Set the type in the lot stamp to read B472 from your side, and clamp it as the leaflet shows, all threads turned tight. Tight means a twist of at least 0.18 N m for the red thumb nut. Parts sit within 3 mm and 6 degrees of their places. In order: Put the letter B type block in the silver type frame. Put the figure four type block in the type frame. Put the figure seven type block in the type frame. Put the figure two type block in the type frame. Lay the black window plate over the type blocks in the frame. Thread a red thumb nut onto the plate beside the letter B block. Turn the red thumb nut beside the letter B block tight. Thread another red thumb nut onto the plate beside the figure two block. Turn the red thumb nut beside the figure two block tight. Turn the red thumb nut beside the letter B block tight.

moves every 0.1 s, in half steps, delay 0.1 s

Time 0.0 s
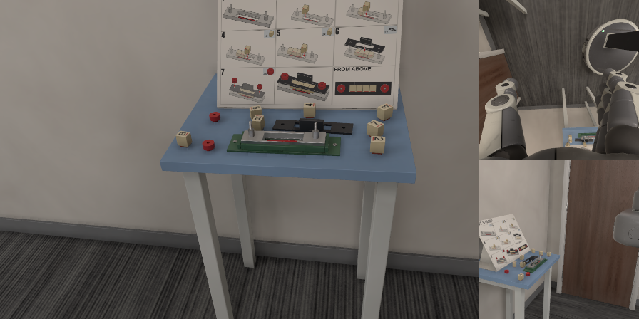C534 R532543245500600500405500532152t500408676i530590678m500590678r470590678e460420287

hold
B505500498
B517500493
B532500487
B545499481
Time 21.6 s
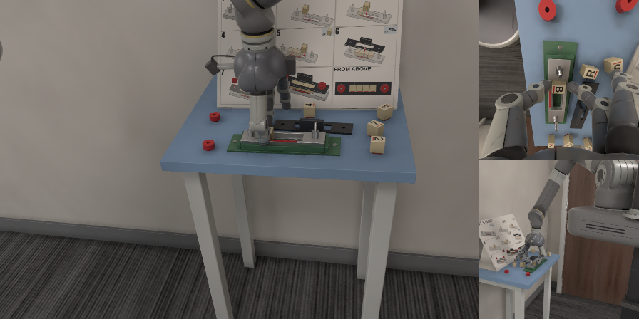C534 R501608430500600504521496598032t500471676i530602673m500527679r470602673e489454379

Ri500518487r500517488
Ri500512490r500509492
Rr500507494
Ri500504496
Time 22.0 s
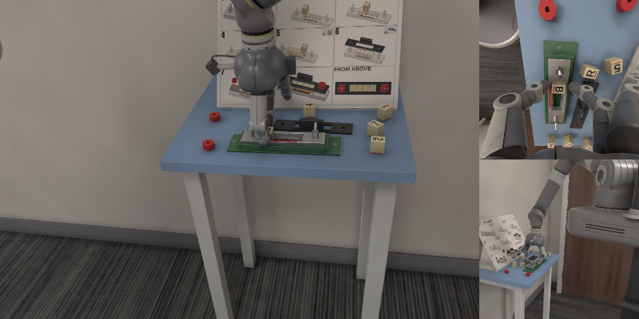C534 R502608430500600504521496598036t500469676i530621660m500529679r470620661e489454379

R502490501r500504497
R504472502500496500500i500505496
R509466509500486500500
R521476520500470500500i500505496
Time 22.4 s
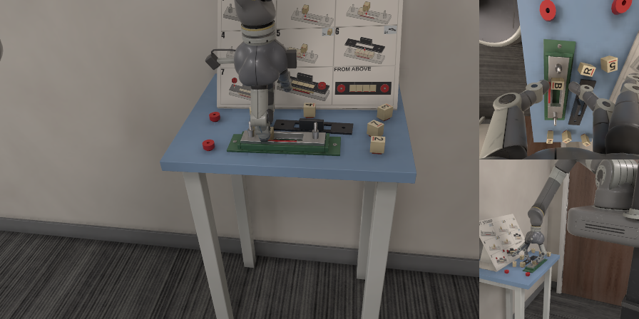C534 R502605431500600505520495598036t500469676i530621660m500529679r470625657e489452378

R531486531500450500500i500502498
R535494533500434500500
R532498534500424500500e526548479
R533498532500422500500i500502498e524550483
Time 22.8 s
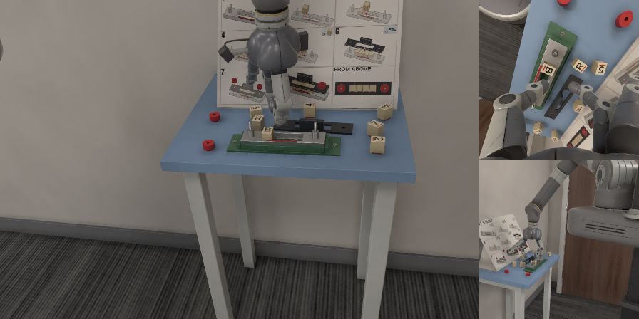C534 R508601436499600504484495599036t500469676i530623658m500529679r470625657e492455374

R534498530500420500500i500503497e514542494
R531498531501420498500e509538504
R530498533501422498500e506538510
R532498534501424498500e504538515
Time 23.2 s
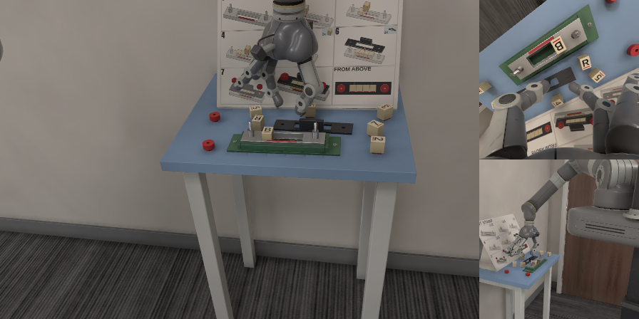C534 R516601444496600503425496566036t500469676i530622659m500529679r470625657e496465372

R535500533500434500500
R534498535500450500500
R530498533501466498500
R528502530501482498500
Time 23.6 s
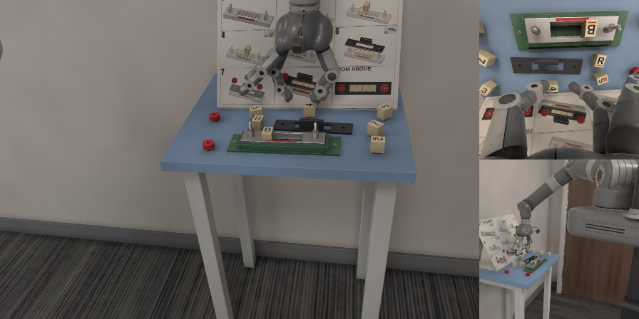C534 R523601450495600501405495530036t500469676i530622659m500529679r470625657e496473376

R522504522
R513504513
hold
hold
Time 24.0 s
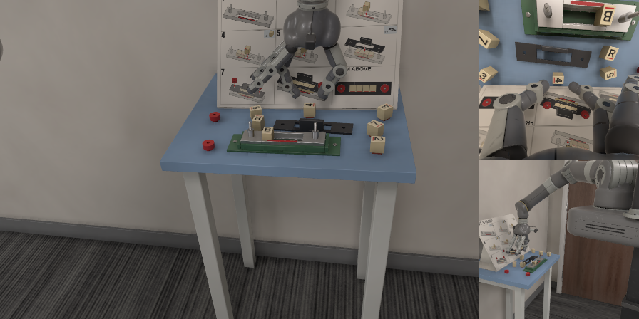C534 R527601456495600500403495522036t500469676i530622659m500529679r470625657e495478380

hold
R500510500
R502522501500498500500
R502530501
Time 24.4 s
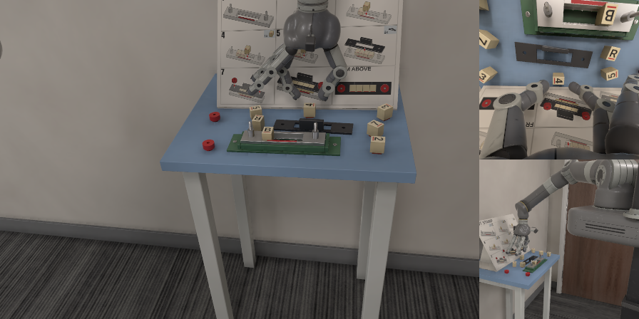C534 R527603455496600501402496522036t500469676i530622659m500529679r470625657e495479380

R502532501
R498526499
R500516500
R500508500
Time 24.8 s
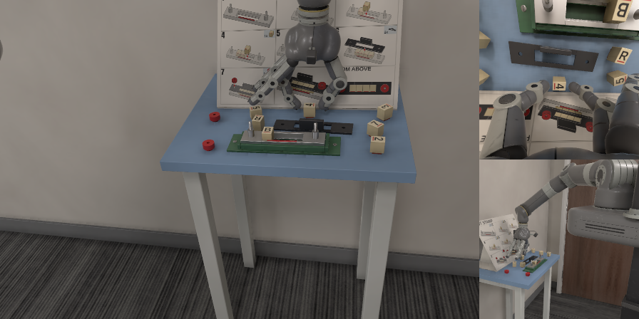C534 R527609456495600500402495521036t500469676i530622659m500529679r470625657e494484382

R500504500
hold
hold
Rt500504500i500502498m500495500
Rt500505500m500494500
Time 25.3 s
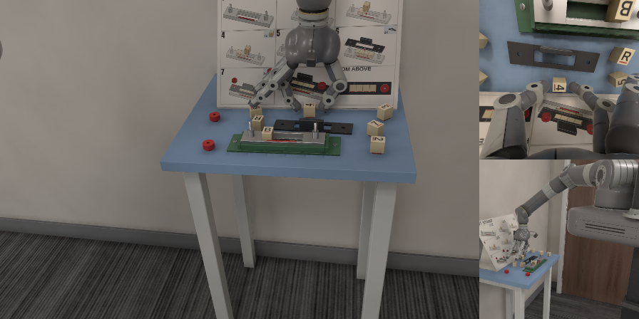C534 R528610456496600501402496521036t500469676i530622659m500529679r470625657e494485382

Rt500505500m500494500
Rt500505500i500503497m500494500
Rt500505500m500494500
Rt500505500m500494499
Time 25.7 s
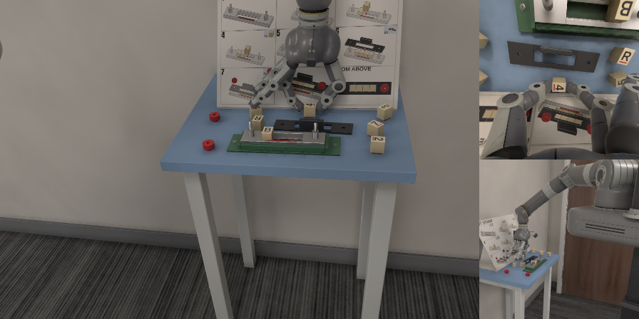C534 R528610456496600501402496521024t500475676i530621660m500522679r470625657e494485382

Rt500502499m500495498
Rt500506497i500501499m500488495r500497503
Rt500510496i500496503m500482493r500492506
Rt500511496i500493506m500482493r500491508
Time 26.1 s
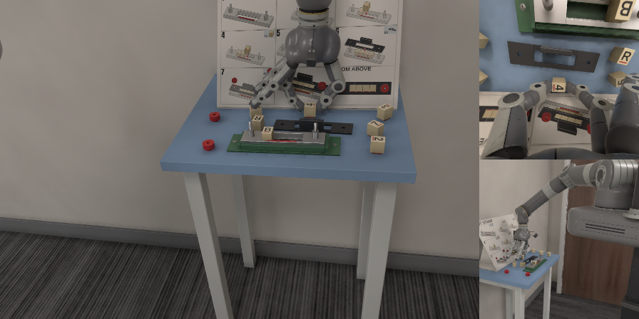C534 R528610456496600501402496521021t500476676i530620661m500520678r470624658e494485382

R500496500t500511496i500493506m500482493r500492506
R500478500500502500500i500495504r500492506
R498460499500508500500i500495503r500492506
R494454490501526503500i500497502r500492505e507460477
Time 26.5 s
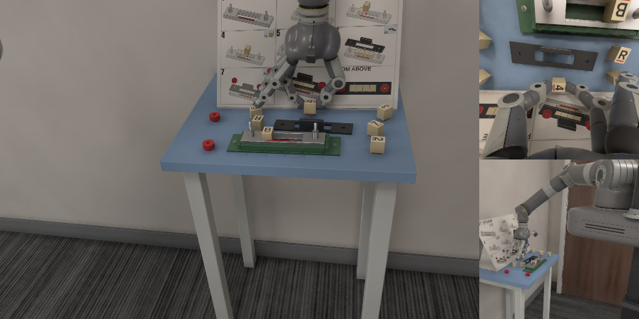C534 R528607456496600501403496522020t500476675i530611668m500520678r470613667e494483382

R488458480502544505500i500498501r500492505e512458463
R479472470502560505500i500496503e512456459
R472486461504574506500r500494503e509452460
R470494458505580507500e502444470
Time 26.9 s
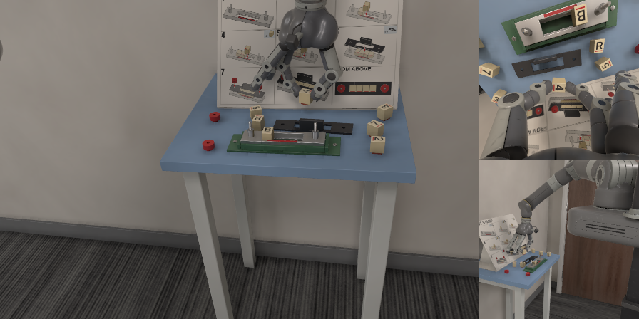C534 R524599451494600504418493557020t500476675i530607671m500520678r470605672e496473375

R471494459505580507500i500501499r500495502e495440479
R471496461506580505500r500495502e480428499
R471498459507580504500r500495502e473428509
R471496459505576503500
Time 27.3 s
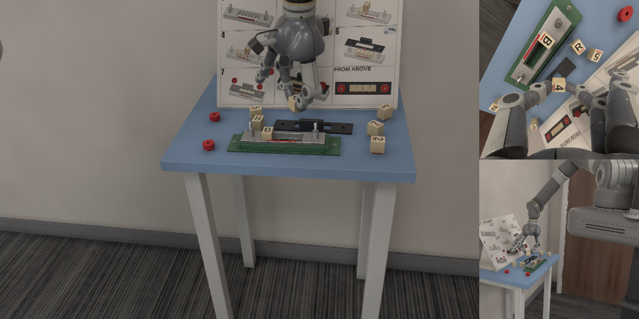C534 R518598443495599512459487590020t500476675i530604673m500520678r470599674e495459371

R469496455505572503500
R468496457505558503500
R468498457502540501500
R473508464500522500500
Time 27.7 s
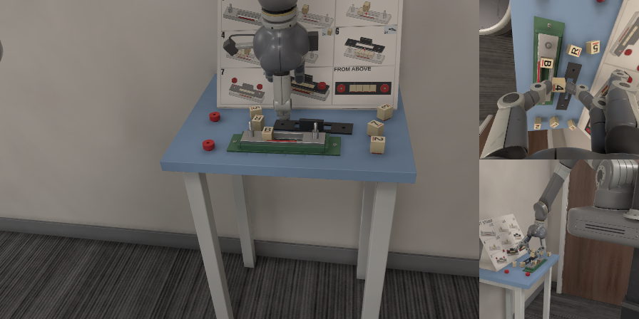C534 R511598433502598518515482597020t500476675i530603674m500520678r470596676e488446374

R481518475500508500500
R491516487
hold
hold
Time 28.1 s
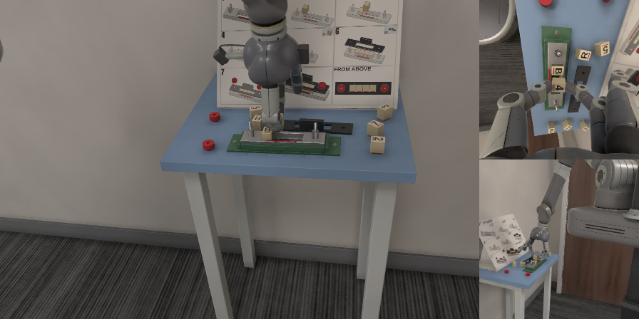C534 R508600428503598518522482596020t500476675i530603674m500520678r470595676e486444376

R500500500500500500500
R500500500
hold
R497506501498500499500
R497516501496500500500
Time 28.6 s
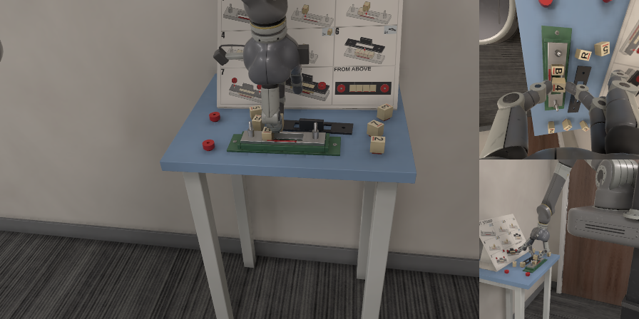C534 R508600428503598518522482596020t500476675i530603674m500520678r470595676e486444376

R498520504
R497516501
R498510499
R498508499
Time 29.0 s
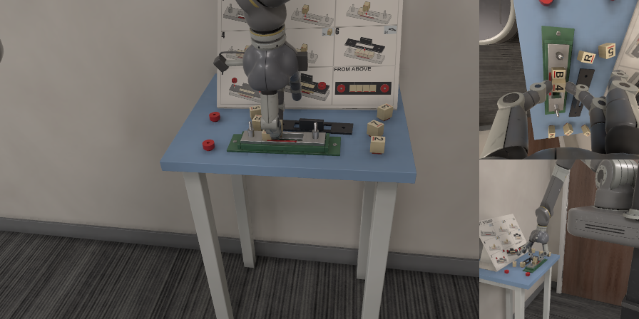C534 R507604428503599516522484596020t500476675i530603674m500520678r470595676e486446379

R500506500
R500506500
R498504499
R497502496
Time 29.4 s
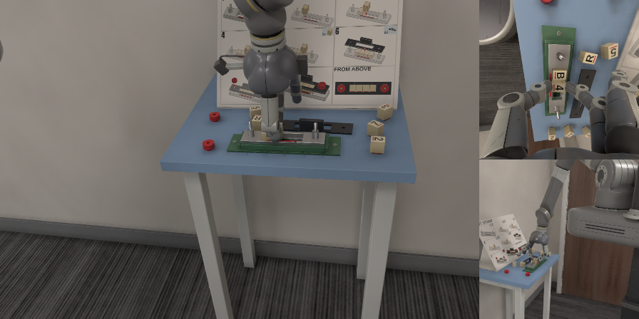C534 R507606428503599516522484596020t500476675i530603674m500520678r470595676e486447380

R498504499497500501500
R499504502493500501500
R501506503490500502500
R502508505487500504500
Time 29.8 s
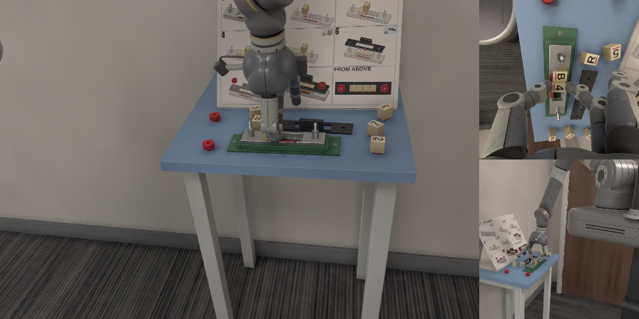C534 R507606428503599514521486597020t500476675i530603674m500520678r470595676e486448381

R502506505485500504500
R502504505487500503500
R500502504493500501500
hold
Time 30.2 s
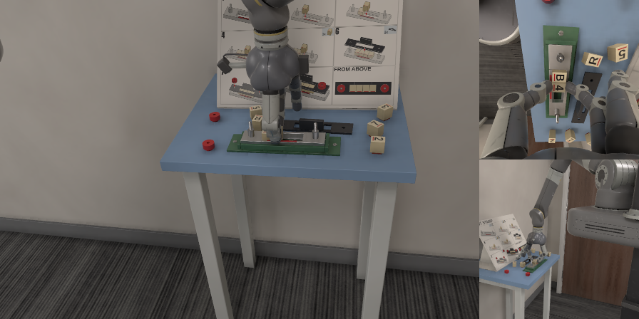C534 R507608429500600504522496598020t500476675i530603674m500520678r470595676e485451385

R500500500
hold
Rt500509497m500485494
Rt500504499i500502499m500494498
Rt500499500i500501500m500501500
Rt500498500m500502500
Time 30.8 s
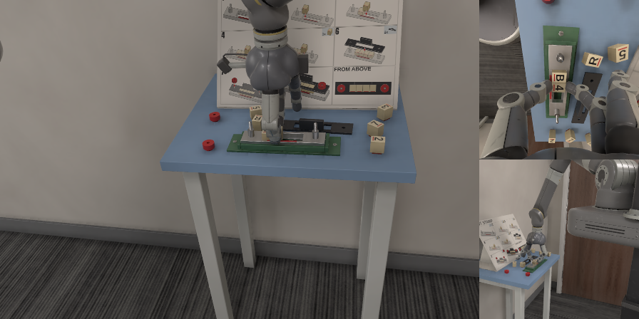C534 R507608429500600503522497598021t500476675i530602674m500520678r470595676e485452386

Rt500497500m500503500
Rt500496500i500499501m500503500
Rt500494500i500509494m500506500r500512494
Rt500496500i500513491r500520489
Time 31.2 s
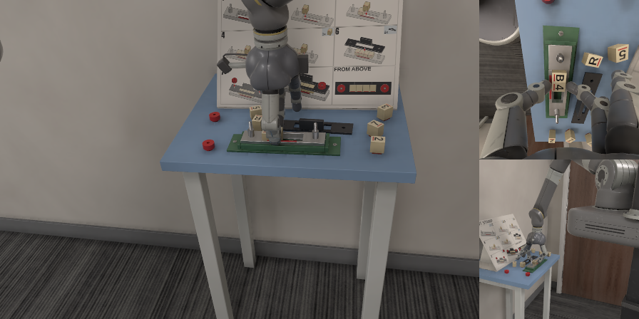C534 R507608429500600503522497598028t500472676i530603673m500524678r470596676e485452386

Rt500498500i500515489r500520488
Ri500514489r500516489
Ri500510492r500511491
hold
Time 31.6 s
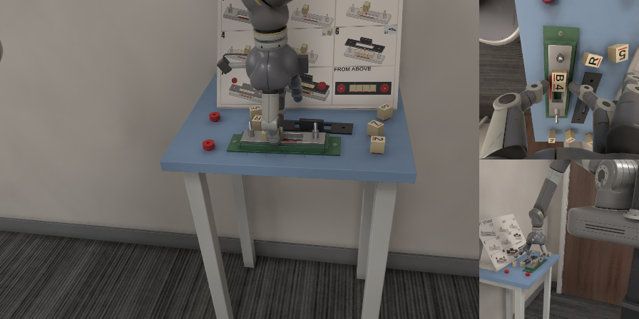C534 R507608429500600503522497598036t500470676i530620661m500528678r470619662e485452386

R500498500i500503497r500504496
R500484500
R500466500i500501499
R512450499500492500500i500504496r500501499
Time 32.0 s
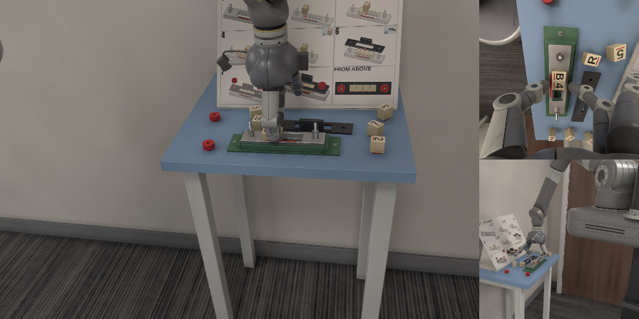C534 R507605429500600503522497598036t500470676i530621660m500529678r470624658e484450385

R525442499500484500500
R550458498500474500500i500504496
R572482500500462500500i500504496
R583500499499452502500i500503497
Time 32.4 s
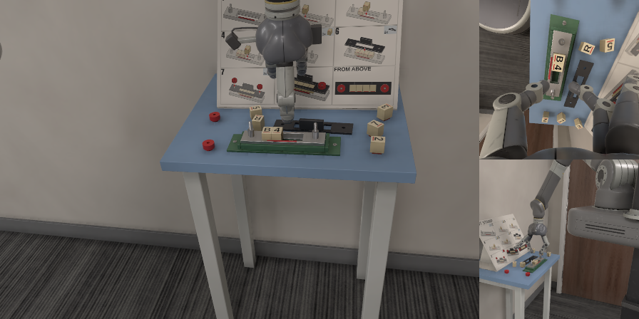C534 R513595429501600503510497599036t500470676i530622659m500529678r470624657e485445379

R588502499502446501500
R588500499502444501500
R588498499501446498500i500503497
R584500502501452498500
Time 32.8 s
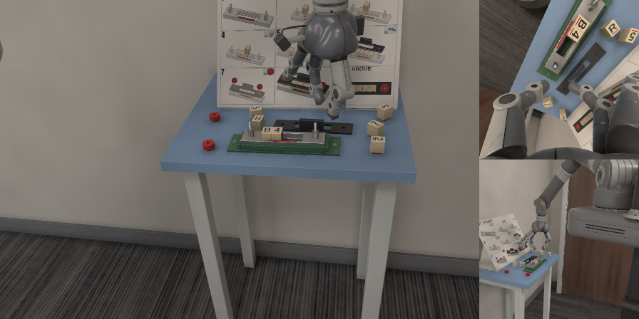C534 R532595429498600503470496595036t500470676i530621660m500529678r470624657e494455370

R581502503502460501500
R579506499502472501500i500503497
R572512498501482498500
R548522502
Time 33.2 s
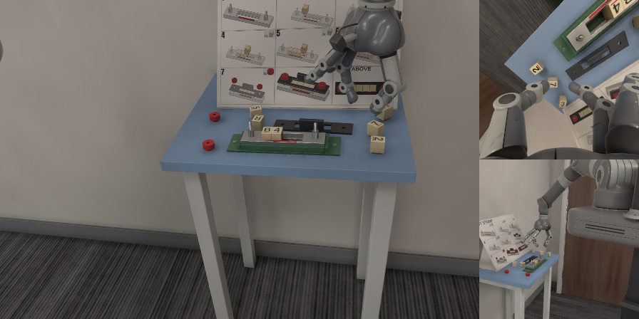C534 R552596429496600503442495581036t500470676i530620661m500529678r470624657e498468368

R519530503i500503497
R504524502
R500508500501500498500i500503497
Ri500503497
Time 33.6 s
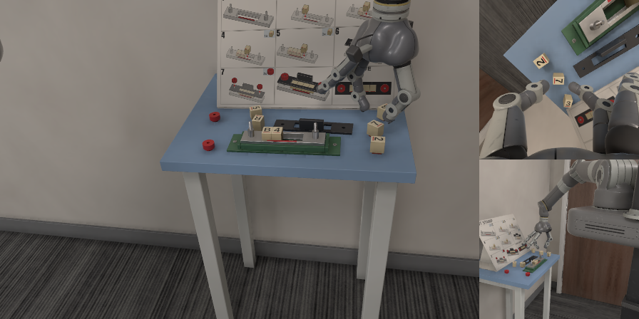C534 R557601429497600503440495580036t500470676i530619662m500529678r470624657e499477370

Ri500506494
R500502500
R502510501
R503520504500498500500
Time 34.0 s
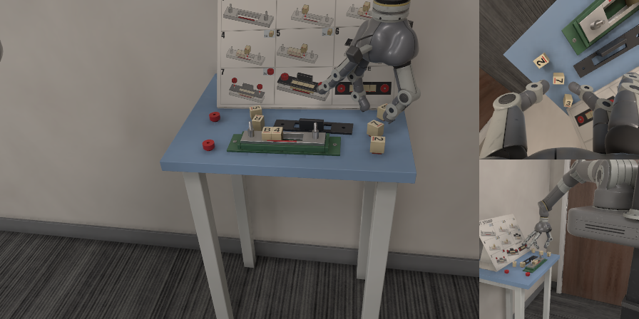C534 R557601429497600504440496580036t500470676i530618663m500529678r470624657e499477370

R503528504
R501534503500498500500
R500528500
R500520500
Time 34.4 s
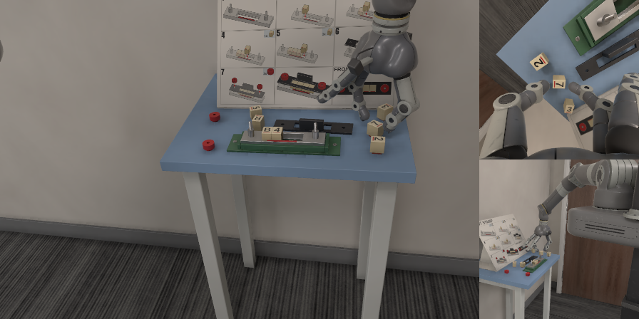C534 R557607429497600503439495579036t500470676i530619662m500529678r470624657e499483371

R500510500
hold
R500500500
hold
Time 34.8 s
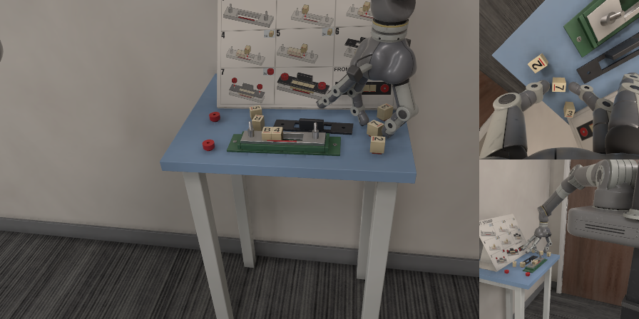C534 R557610429497600504439495579036t500470676i530619662m500529678r470624657e499485372

Rt500502500m500497500
Rt500504500m500494500
Rt500504500
Rt500504500m500494500
Rt500504500m500494500
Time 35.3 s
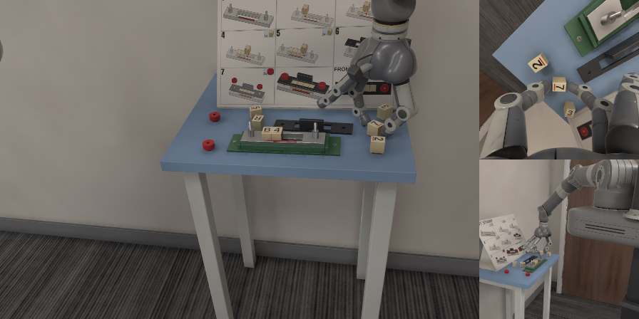C534 R557610429497600504439495579030t500472676i530619662m500525678r470624657e499485372

Rt500504500m500494500
Rt500501500m500498499
Rt500504499i500504496m500492497r500497503
Rt500508497i500501500m500485494r500494505
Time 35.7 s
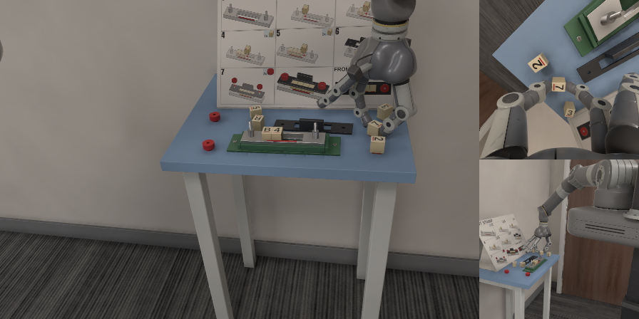C534 R557610429497600504439495579023t500475676i530619662m500521679r470624657e499485372

Rt500511496i500496503m500482493r500493506
R500498500i500494505r500492506
R500482500t500511496i500492506m500483493r500492506
R498460499i500492505r500492506e504468488
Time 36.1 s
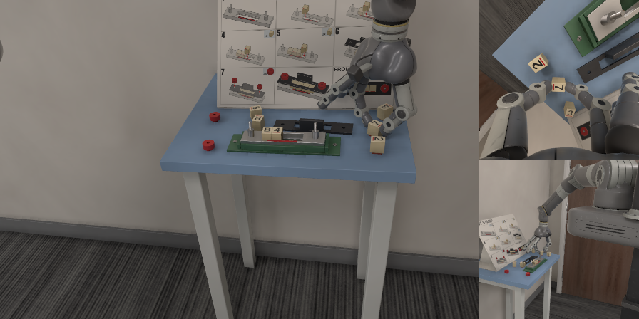C534 R557610429497600504439495579021t500475675i530616664m500519678r470619662e499485372

R498436499502508501500i500494504r500492505e503448481
R494426499502518501500i500495503r500492505e501438480
R470438498504530502500i500493504r500492505e497426474
R441462497504540504500i500495503r500492505e491422473
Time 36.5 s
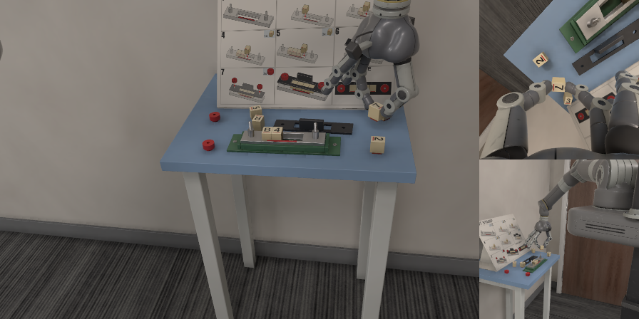C534 R557597429498600505444495583020t500476675i530607670m500519678r470608669e499474368

R420482494506550505500i500495502r500492504
R412494492509554504500i500496502r500493504
R410498493510556503500
R410498493510556503500i500495502r500496502
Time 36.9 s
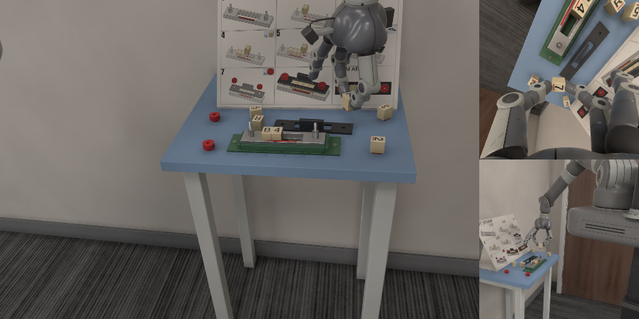C534 R541592428498599511477489597020t500476675i530601674m500519678r470599674e497457363

R411500494508548502500
R415502495506538501500
R424512495504526502500
R436526494501516503500
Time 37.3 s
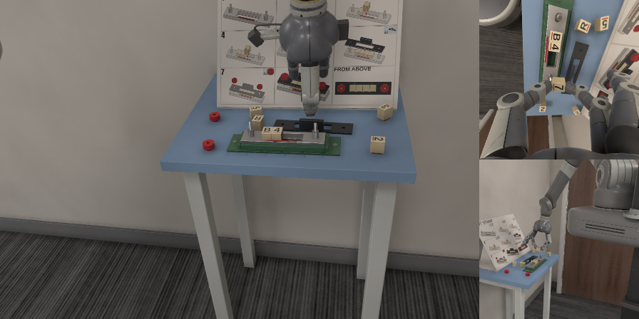C534 R522592427503598517513482598020t500476675i530596676m500519678r470595677e489443367

R462536496
R487536500500502500500
R497524501
hold
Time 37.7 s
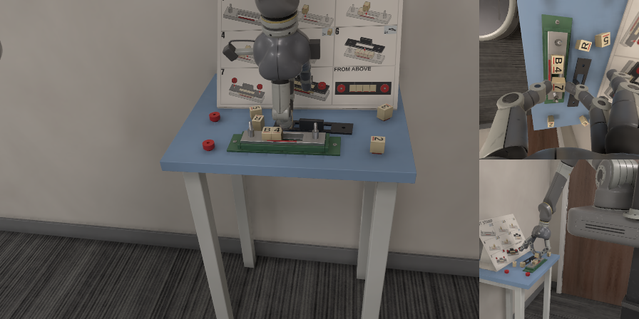C534 R512599427504598518521482596020t500476675i530595676m500519678r470595677e487444374

hold
hold
R502510501497500501500
R501518503495500502500
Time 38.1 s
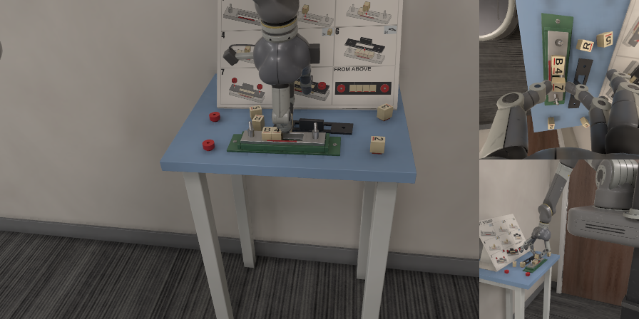C534 R512600427504598518521482596020t500476675i530595676m500519678r470595677e487445374

R498518504
R497512501498500499500
R498510499
R498508499
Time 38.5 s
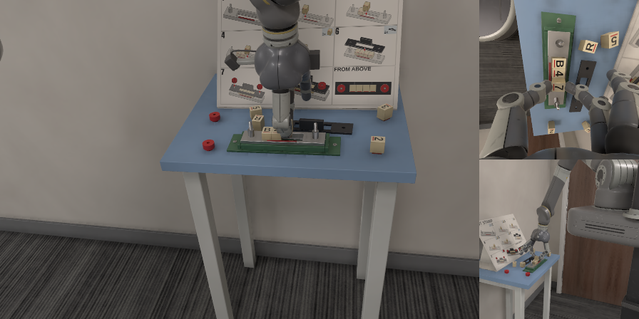C534 R512604427503599515521485597020t500476675i530595676m500519678r470595677e488448377

R500506500
R500504500
R499504497
hold
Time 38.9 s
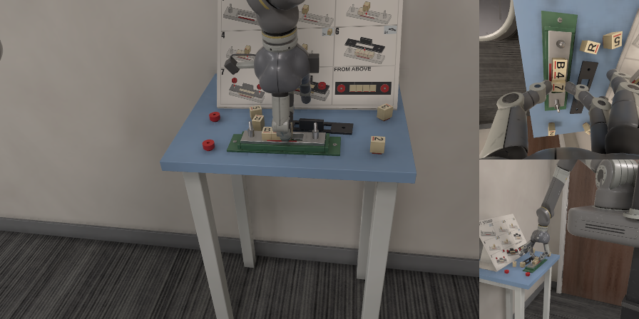C534 R512605427503599515521485597020t500476675i530595676m500519678r470595677e488449378

R500504500497500501500
R499504502493500501500
R500506504487500503500
R502508505485500504500
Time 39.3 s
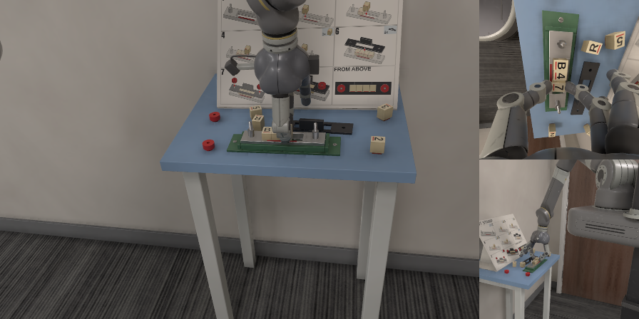C534 R512606427503599514521486597020t500476675i530595676m500520678r470595677e487449380

R502508505485500504500
R500506504488500501500
R498502504493500501500
hold
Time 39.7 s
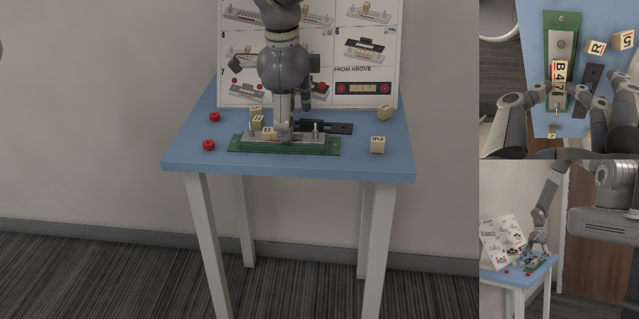C534 R512608428501600502521498598020t500476675i530595676m500519678r470595677e486453385

hold
Rt500508498i500499500m500487496
Rt500503499i500499500m500495499
Rt500499500i500501500m500501500
R500502500t500498500i500501500m500502500
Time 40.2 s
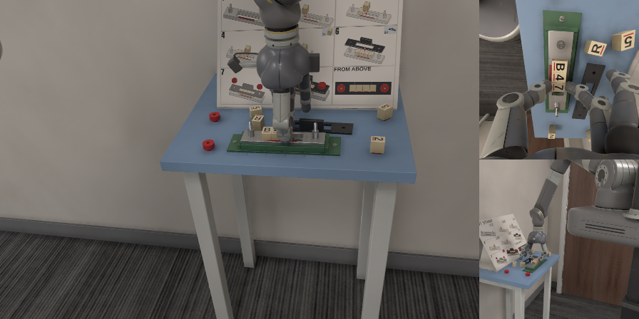C534 R512608428500600501521499598021t500475675i530594676m500520678r470595677e486453385

Rt500497500m500503500
Rt500496500m500504500
Rt500494500i500514492m500507500r500515492
Rt500497500i500519489r500519489
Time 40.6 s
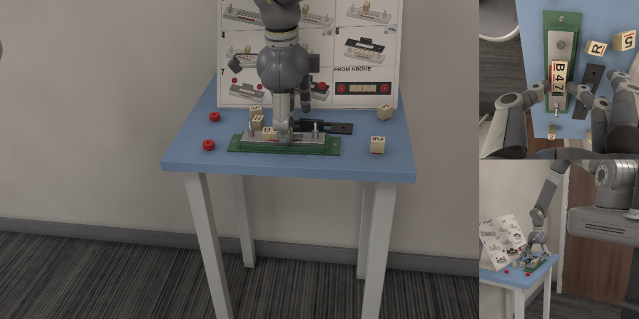C534 R512608428500600501521499598029t500472676i530596676m500524678r470595676e486453385

Ri500523486m500504500r500519489
Ri500516488r500516489
Ri500510492r500512491
Ri500506495r500508493
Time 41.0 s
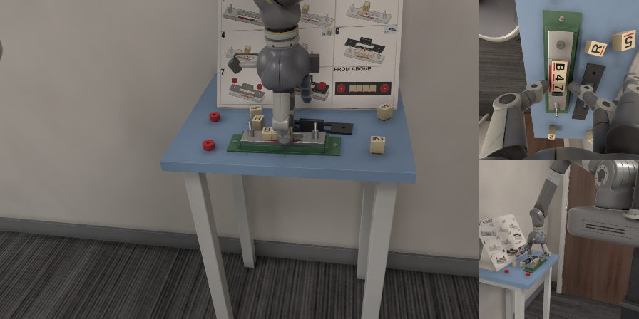C534 R512608428500600501521499598036t500469676i530620661m500529678r470618663e486453385

R500496500
R503482499
R508468497500506500500r500503497
R522468491500518500500
